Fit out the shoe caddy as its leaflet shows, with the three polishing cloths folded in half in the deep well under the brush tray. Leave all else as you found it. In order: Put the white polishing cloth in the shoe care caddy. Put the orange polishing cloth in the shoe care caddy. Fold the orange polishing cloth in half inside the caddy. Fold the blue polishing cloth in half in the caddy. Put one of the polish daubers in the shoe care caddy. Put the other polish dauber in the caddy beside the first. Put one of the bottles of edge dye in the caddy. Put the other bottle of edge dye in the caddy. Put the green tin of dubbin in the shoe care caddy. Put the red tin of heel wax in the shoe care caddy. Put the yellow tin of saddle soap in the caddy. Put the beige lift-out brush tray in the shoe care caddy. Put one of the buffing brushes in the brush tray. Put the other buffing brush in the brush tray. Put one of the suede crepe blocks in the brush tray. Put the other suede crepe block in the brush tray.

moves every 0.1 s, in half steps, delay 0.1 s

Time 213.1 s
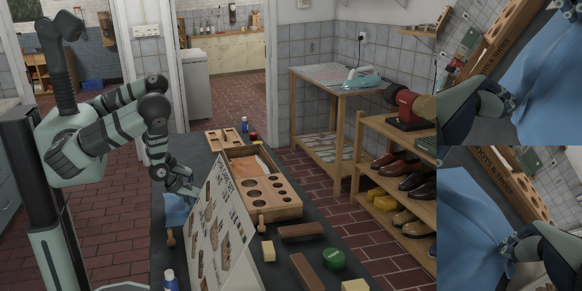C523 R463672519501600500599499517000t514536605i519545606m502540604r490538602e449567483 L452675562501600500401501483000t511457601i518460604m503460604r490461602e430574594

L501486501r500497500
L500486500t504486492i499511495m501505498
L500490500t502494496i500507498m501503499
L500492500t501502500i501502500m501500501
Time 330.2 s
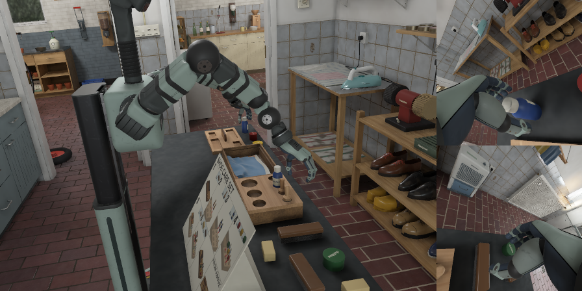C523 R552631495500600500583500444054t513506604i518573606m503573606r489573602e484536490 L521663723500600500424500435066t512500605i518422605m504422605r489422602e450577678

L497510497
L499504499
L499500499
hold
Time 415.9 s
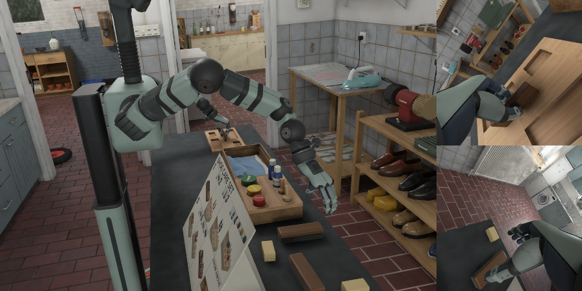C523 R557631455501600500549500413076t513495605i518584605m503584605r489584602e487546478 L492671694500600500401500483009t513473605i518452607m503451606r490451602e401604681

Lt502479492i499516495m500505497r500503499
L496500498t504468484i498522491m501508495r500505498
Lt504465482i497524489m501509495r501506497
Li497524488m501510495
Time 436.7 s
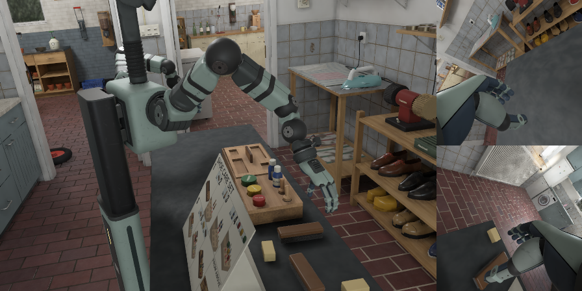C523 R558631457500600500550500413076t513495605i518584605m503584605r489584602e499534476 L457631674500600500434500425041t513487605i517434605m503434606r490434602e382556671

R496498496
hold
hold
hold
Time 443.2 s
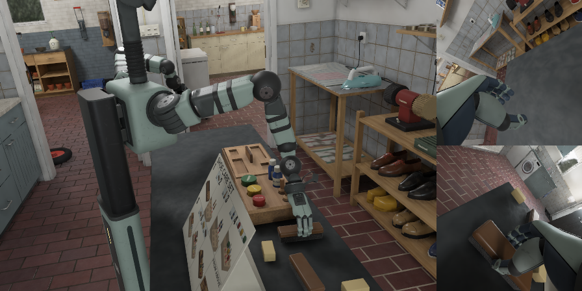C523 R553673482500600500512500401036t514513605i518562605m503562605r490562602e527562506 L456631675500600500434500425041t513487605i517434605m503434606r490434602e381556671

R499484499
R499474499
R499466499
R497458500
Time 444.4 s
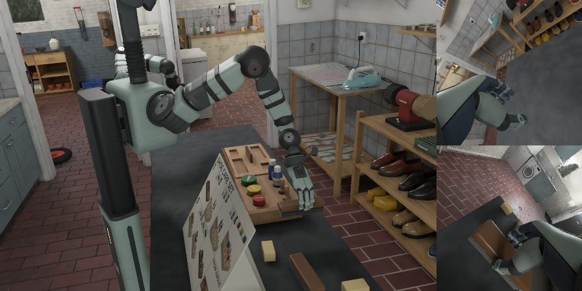C523 R553648484500600500517500401036t514513605i518562605m503562605r489562602e518542503 L456631675500600500434500425041t513487605i517434605m503434606r490434602e381556671

R502440520500486500500
R502442526500484500500
R499450537500482500500
R496462551500478500500
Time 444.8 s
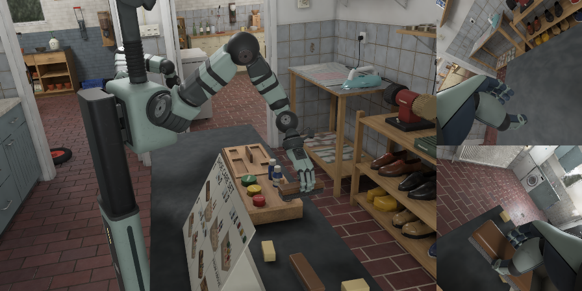C523 R554635489500600500527500404036t514513605i518562605m503562605r489562602e511533502 L456631675500600500434500425041t513487605i517434605m503434606r490434602e381556671

R496474562500474500500
R495482573501470501500
R494484580501468501500t499523495i499487497m501493498
R492486582500466500500
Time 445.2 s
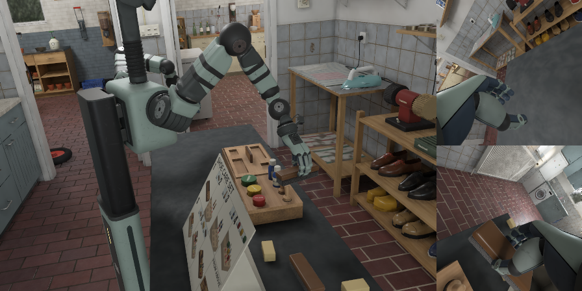C523 R553629502500600500545500411036t514513605i518562605m503562605r489562602e507527508 L456631675500600500434500425041t513487605i517434605m503434606r490434602e381556671

R489488582500466500500
R488490580500468500500
R488494580500468500500
R485496583501468501500
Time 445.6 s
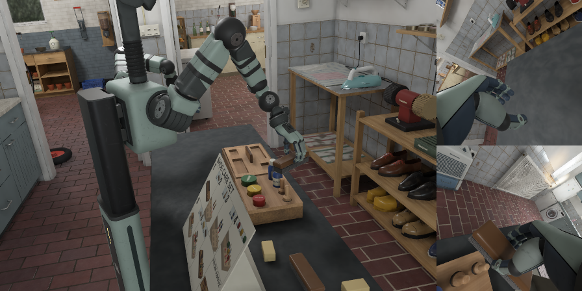C523 R552627518500600500564500423037t513513605i517562605m504562605r489562602e504524517 L456631675500600500434500425041t513487605i517434605m503434606r490434602e381556671

R484498584503470500500
R482500583501470499500
R481502582500470500500e495504541
R481500582500470500500
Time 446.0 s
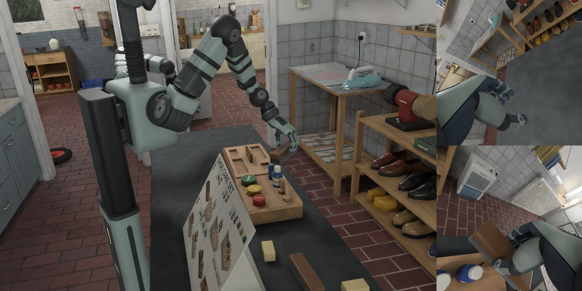C523 R548626540500600500582500443037t513513605i517562605m504562605r489562602e501523527 L456631675500600500434500425041t513487605i517434605m503434606r490434602e381556671

R481500582501470501500
R481500584503470500500
R482502583501470499500
R481502582500470500500
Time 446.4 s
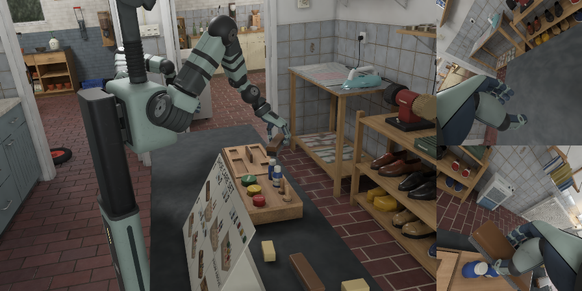C523 R544626559500600500593500463036t513513605i517562605m504562605r489562602e499524535 L456631675500600500434500425041t513487605i517434605m503434606r490434602e381556671

R482502580500472500500
R482506577500476500500
R483510575501478501500
R483512572503480500500
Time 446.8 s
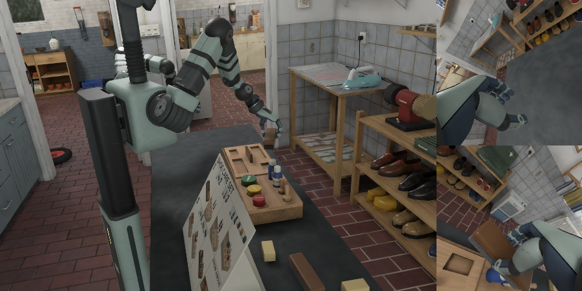C523 R540628577500600499599500483036t513513605i517562605m504562605r489562602e496526545 L456631675500600500434500425041t513487605i517434605m503434606r490434602e381556671

R483516569501482499500
R481516570500484500500
R481516570500486500500
R481516567500484500500
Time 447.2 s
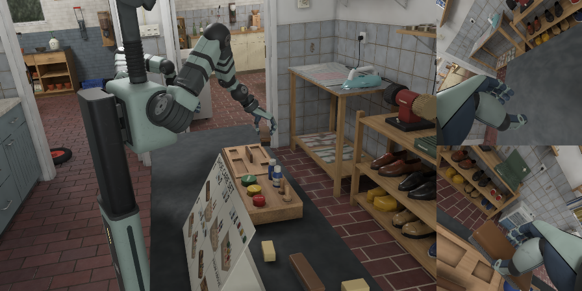C523 R536631594500600500600500497036t513513605i517562605m504562605r489562602e493531554 L456631675500600500434500425041t513487605i517434605m503434606r490434602e381556671

R483518566503484500500
R484518565503486500500e499534534
R486518558500486500500e509540530
R488522545500488500500e511538526
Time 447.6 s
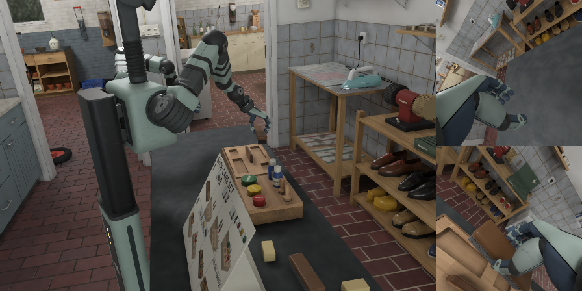C523 R532635609500600500600500509036t513513605i517562605m504562605r489562602e492537563 L456631675500600500434500425041t513487605i517434605m503434606r490434602e381556671

R492526530e511536520
R494528517501496499500e517538515
R496530507e518536510
R497532500
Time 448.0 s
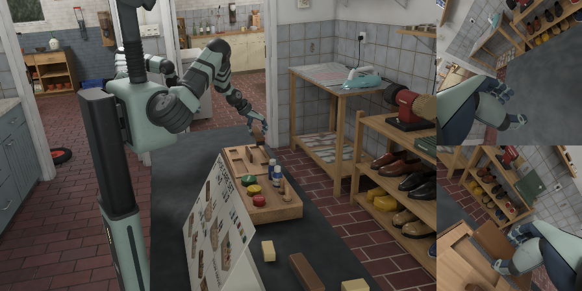C523 R530641617500600500599500515036t513513605i517562605m504562605r489562602e494545567 L456631675500600500434500425041t513487605i517434605m503434606r490434602e381556671

R497530500
R497526500e510526510
R499520499e514526506
R500514497e513520502
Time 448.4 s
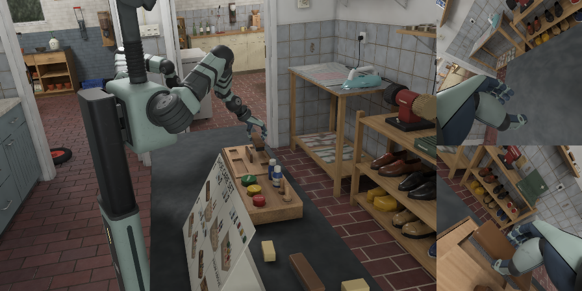C523 R529648618500600500599500515036t513513605i517562605m504562605r489562602e497550569 L456631675500600500434500425041t513487605i517434605m503434606r490434602e381556671

Re508514500
R499500496
R499498496
hold
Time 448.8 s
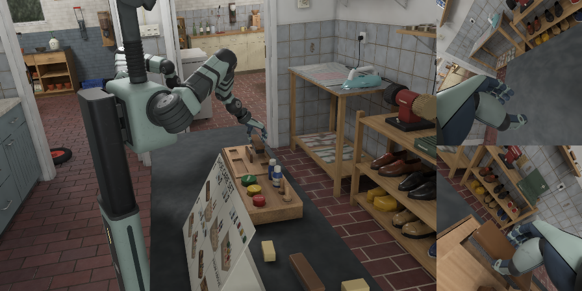C523 R529650618500600500599500515036t513513605i517562605m504562605r489562602e499553569 L456631675500600500434500425041t513487605i517434605m503434606r490434602e381556671

hold
R500502497
R500506497e508514500
R500508497500498500500e513518499
R500510497e513518499
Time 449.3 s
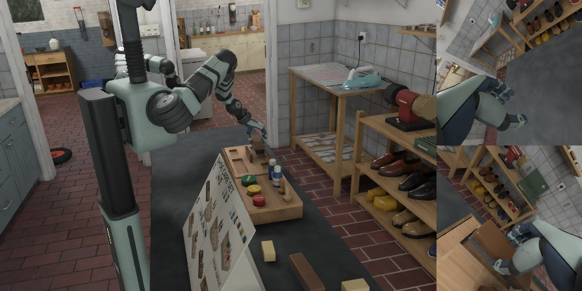C523 R529651618500600500599500515036t513513605i517562605m504562605r489562602e499554569 L456631675500600500434500425041t513487605i517434605m503434606r490434602e381556671

R500512497500498500500
R500514497
R500510497
R497508497
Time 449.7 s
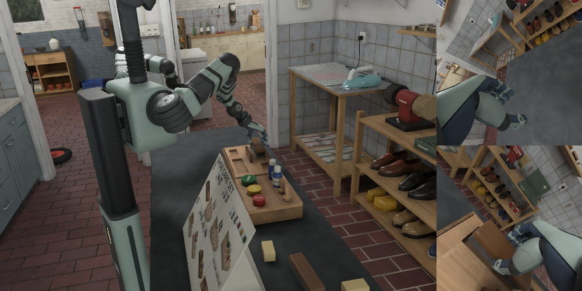C523 R530654618500600500599500517036t513513605i517562605m504562605r489562602e501557569 L456631675500600500434500425041t513487605i517434605m503434606r490434602e381556671

R497508497
R500508497
R500506497
R500506497
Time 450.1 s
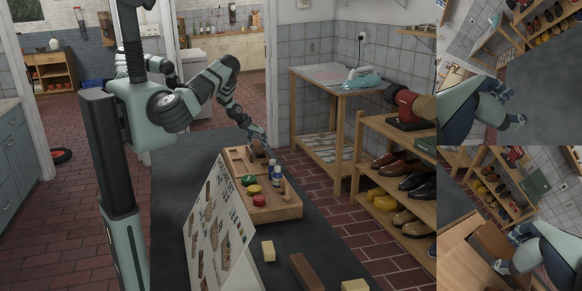C523 R530656618500600500599500517036t513513605i517562605m504562605r489562602e501559569 L456631675500600500434500425041t513487605i517434605m503434606r490434602e381556671

R500506497
R499506496
R499504496
R497504497
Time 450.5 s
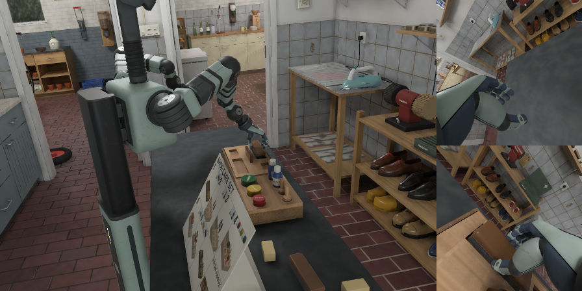C523 R530658618500600500599500517036t513513605i517562605m504562605r489562602e501560570 L456631675500600500434500425041t513487605i517434605m503434606r490434602e381556671

hold
hold
R500498497
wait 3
Rt499512498i500494499m500496499r500498500
Rt500501500i500499500m500499500r500499500
Rt500499500i500501500m500501500r500501500
hold
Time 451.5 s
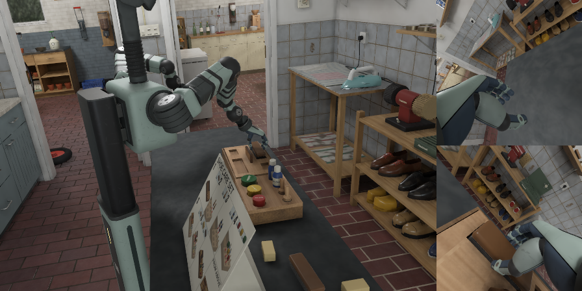C523 R530659618500600500599500517039t513511605i517562605m504562606r489562602e501560570 L456631675500600500434500425041t513487605i517434605m503434606r490434602e381556671

Rt500500499i500501500m500502500r500502500
Rt500499500i500501500r500502500
Rt500496500i500506500m500505500r500505500
Rt500493500i500509500m500508500r500509500
Ri500510500m500510500r500510500
Ri500506500
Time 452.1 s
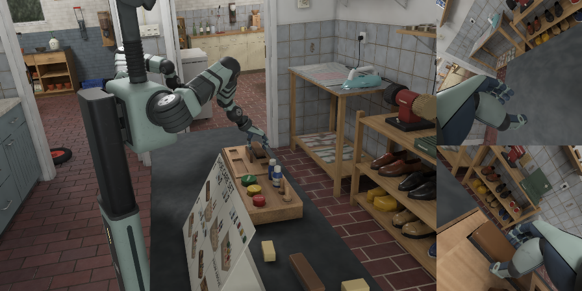C523 R530659618500600500599500517048t513507605i517568605m504568606r489568602e501560570 L456631675500600500434500425041t513487605i517434605m503434606r490434602e381556671

Rt500499500
hold
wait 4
R500494497
R500488497
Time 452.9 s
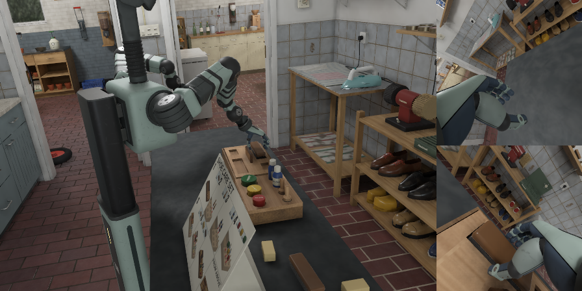C523 R530659618500600500599500517058t513504604i517574605m504575606r489575602e501560570 L456631675500600500434500425041t513487605i517434605m503434606r490434602e381556671

R500478497
R500470497
R500462497
R499460496
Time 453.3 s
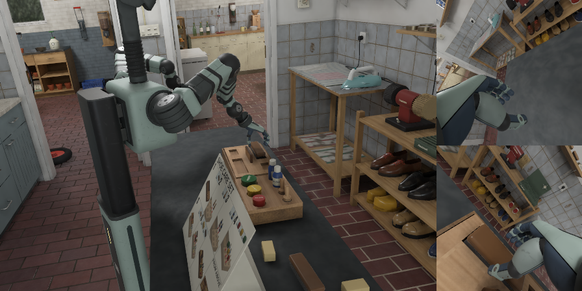C523 R530653618500600500599500517058t513504604i517574605m504575606r489575602e501557569 L456631675500600500434500425041t513487605i517434605m503434606r490434602e381556671

R500460497
R500466497
R499476499
R499484499
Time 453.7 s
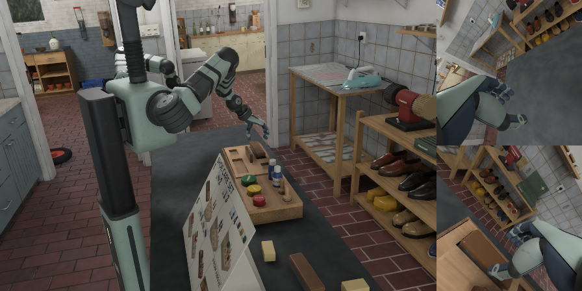C523 R530646618500600500599500517058t513504604i517574605m504575606r489575602e500551566 L456631675500600500434500425041t513487605i517434605m503434606r490434602e381556671

R500492497
hold
hold
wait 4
R502494490500502500500t500497500i500504500m500503500r500504500
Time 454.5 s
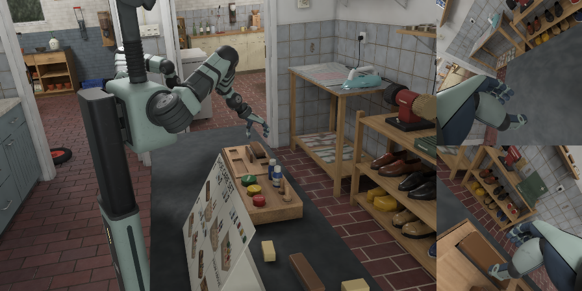C523 R530644618500600500599500517058t513504604i517574605m504575606r489575602e500550566 L456631675500600500434500425041t513487605i517434605m503434606r490434602e381556671

R505488479500506500500t500495500i500505500m500505500r500505500
R508480468501512499500i500505500r500505500
R510474455500518500500
R513466444500522500500
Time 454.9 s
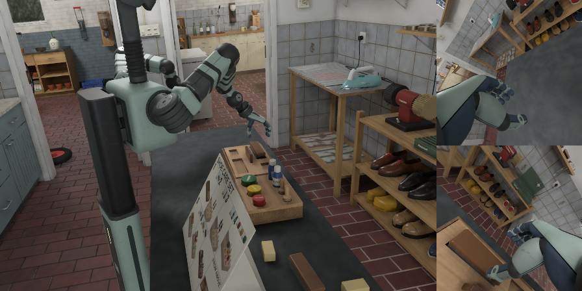C523 R531642613501600500599499510067t513500604i517579606m503579606r489580602e501548564 L456631675500600500434500425041t513487605i517434605m503434606r490434602e381556671

R517460437500526500500
R516462433500530500500
R516466430500530500500
R516474427500530500500
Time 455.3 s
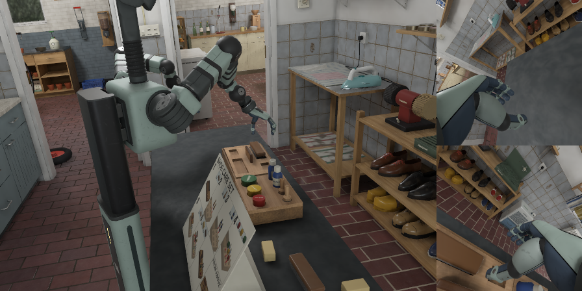C523 R535634600501600500599499490068t513499604i517580606m503580606r489580602e503541557 L456631675500600500434500425041t513487605i517434605m503434606r490434602e381556671

R516480424500532500500
R516488421499534501500e504482472
R516494418499536501500e505486473
R516494418500536500500e506488472
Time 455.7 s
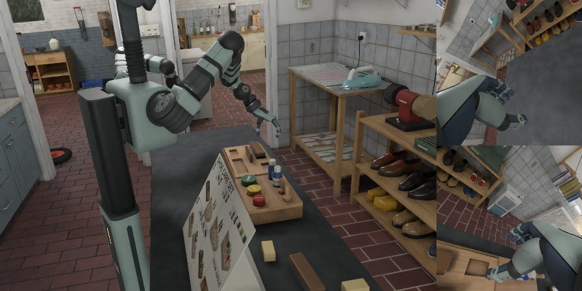C523 R538630585500600500595500469068t513499604i517580606m503580606r489580602e505537549 L456631675500600500434500425041t513487605i517434605m503434606r490434602e381556671

R515496417500536500500e501484475
R515494417500534500500
R513494418500534500500
R515496420500536500500
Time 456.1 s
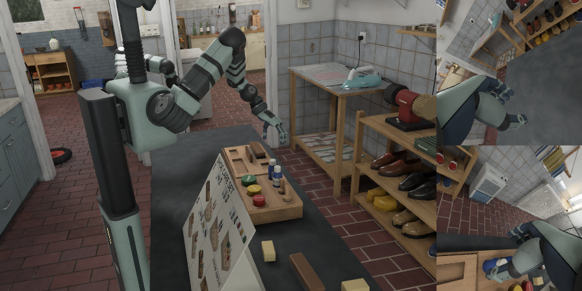C523 R543629566500600500581500442068t513499604i517580606m503580606r489580602e506533542 L456631675500600500434500425041t513487605i517434605m503434606r490434602e381556671

R518496417499536501500
R516496418499534501500e504492472
R513496418500534500500e501490475
R513494418499536499500
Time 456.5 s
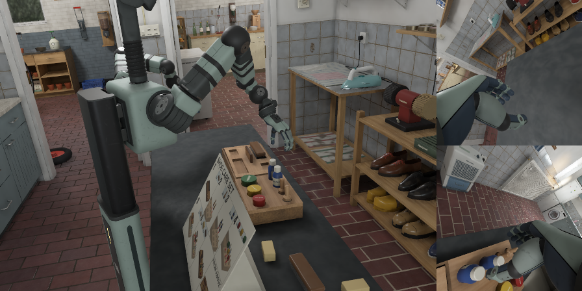C523 R546628548500600500562500422068t513499604i517580606m503580606r489580602e508532534 L456631675500600500434500425041t513487605i517434605m503434606r490434602e381556671

R515494420500536500500
R515496420500534500500
R515498417500536500500
R511498421500536500500e503502475
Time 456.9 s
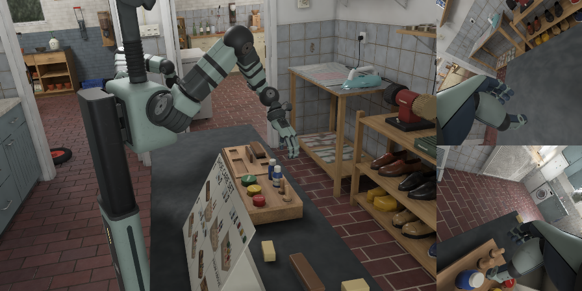C523 R550628531500600500539500408068t513499604i517580606m503580606r489580602e510531525 L456631675500600500434500425041t513487605i517434605m503434606r490434602e381556671

R506498425499536499500e501500480
R502500429499534499500e506506478
R498502431500534500500
R498504431500536500500
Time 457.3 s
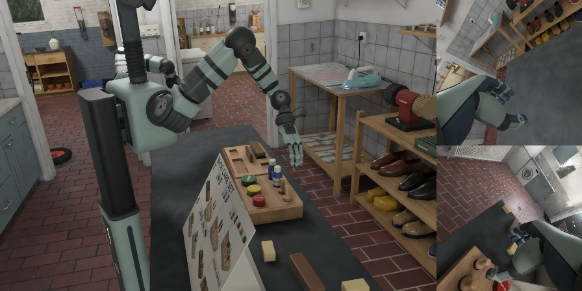C523 R551628515500600500513500401068t513499604i517580606m503580606r489580602e511532518 L456631675500600500434500425041t513487605i517434605m503434606r490434602e381556671

R496504432500536500500
R495504433499534501500e506508483
R496504432500534500500e505506487
R496504432499536499500
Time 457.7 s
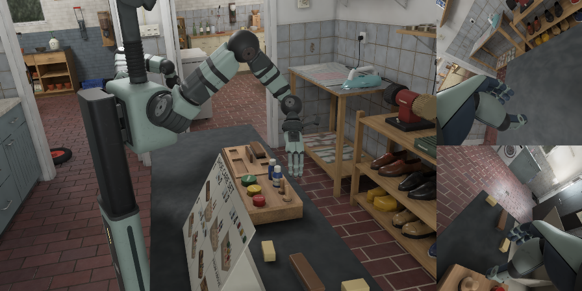C523 R551629500500600500486500401068t513499604i517580606m503580606r489580602e513534511 L456631675500600500434500425041t513487605i517434605m503434606r490434602e381556671

R495504433500536500500
R495504433500534500500
R496504432500534500500
R496504432500536500500
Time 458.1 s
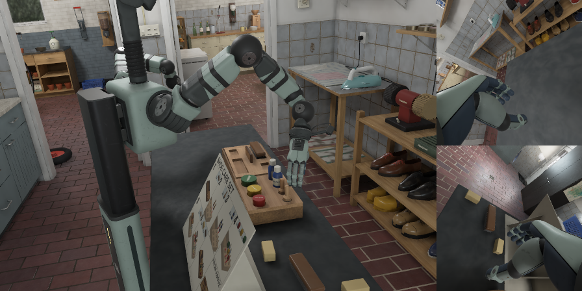C523 R551630485500600501460501408068t513499604i517580606m503580606r489580602e515536505 L456631675500600500434500425041t513487605i517434605m503434606r490434602e381556671

R495504433500536500500e512522483
R493504435500534500500e514522492
R493506435497534500500e514526489
R490512438499536499500
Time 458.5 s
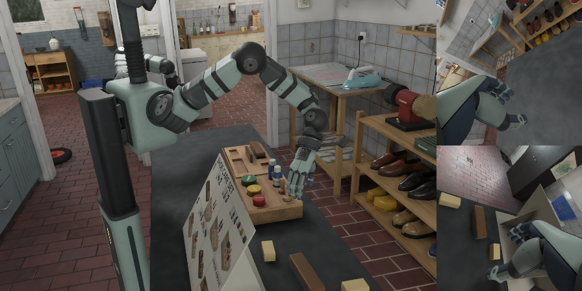C523 R550631472500600501439501421068t513499604i517580606m503580606r489580602e517541501 L456631675500600500434500425041t513487605i517434605m503434606r490434602e381556671

R487518440500536500500
R487522443500534500500
R486524444500534500500
R483524444500536500500
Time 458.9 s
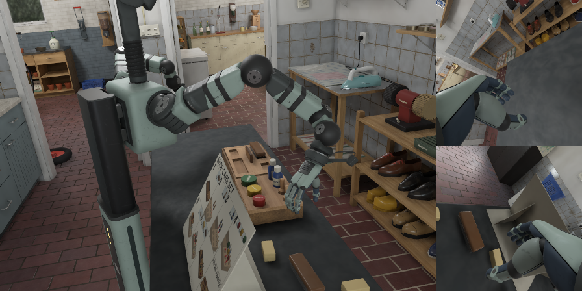C523 R548635458500600500418500443068t513499604i517580606m503580606r489580602e520549495 L456631674500600500434500425041t513487605i517434605m503434606r490434602e381556671

R483524444500536500500
R484526449499534499500
R486528453499530499500
R487530463500524500500
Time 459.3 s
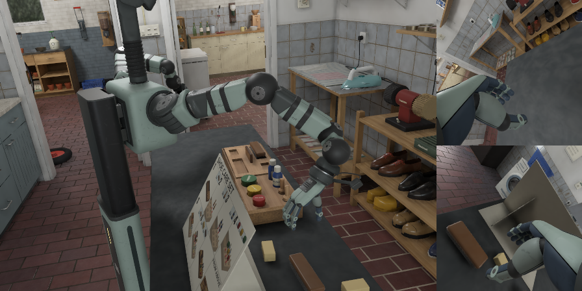C523 R545641446500600500406500466068t513499604i517580606m503580606r489580602e523560490 L456631674500600500434500425041t513487605i517434605m503434606r490434602e381556671

R488532473500518500500
R491536484500510500500
R492538494
R493536498
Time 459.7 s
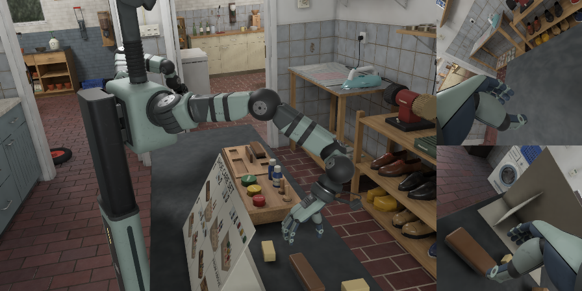C523 R544649440500600500403500477068t513499604i517580606m503580606r489580602e524570487 L456631674500600500434500425041t513487605i517434605m503434606r490434602e381556671

R494530500
R494522500
R496512498
R497504500
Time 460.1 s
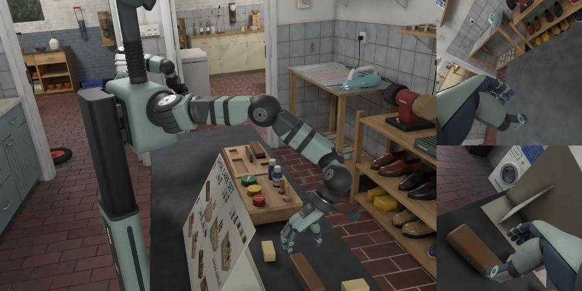C523 R543656440500600500403500477068t513499604i517580606m503580606r489580602e524574485 L456631674500600500434500425041t513487605i517434605m503434606r490434602e381556671

hold
hold
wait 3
R496498504
hold
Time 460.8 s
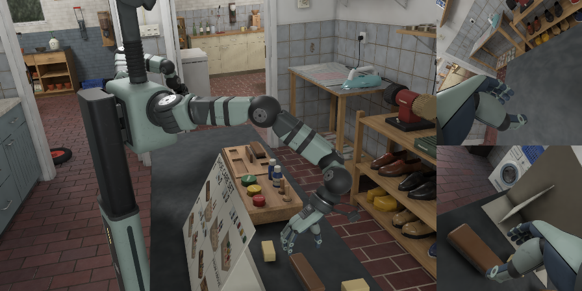C523 R543656440500600500403500477068t513499604i517580606m503580606r489580602e524575485 L456631674500600500434500425041t513487605i517434605m503434606r490434602e381556671

hold
hold
R497502500
R497506500
R499514499
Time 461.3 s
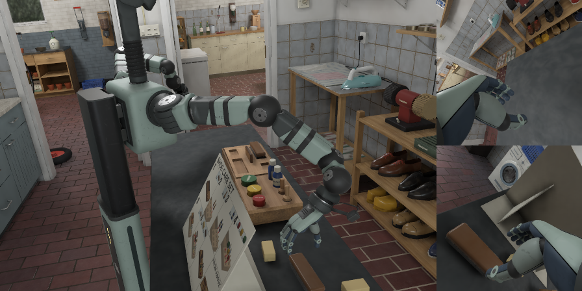C523 R543656441500600500403500477068t513499604i517580606m503580606r489580602e524575485 L456631674500600500434500425041t513487605i517434605m503434606r490434602e381556671

R499522499
R499528499
R500530500
R499530501
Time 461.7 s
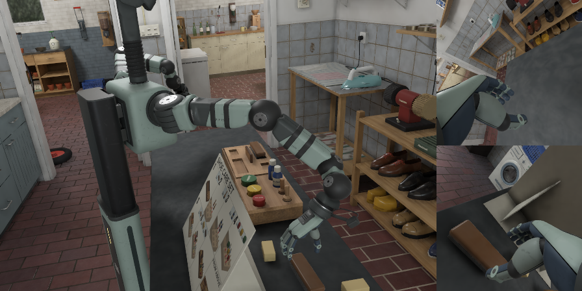C523 R543661440500600500403500477068t513499604i517580606m503580606r489580602e524579485 L456631674500600500434500425041t513487605i517434605m503434606r490434602e381556671

R497528500
R497526500
R497524500
R497522500
